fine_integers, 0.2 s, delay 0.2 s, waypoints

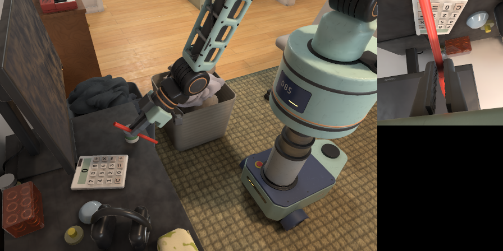R 721 -13 140, 75 -5 -66, 7 100 0, 10. Camera 783 472 670, -31 -61 -73, -90 43 2
72072,-1302,13979,743,22844,-380,957

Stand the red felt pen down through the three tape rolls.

71790,-6713,16079,1100,19248,-816,792
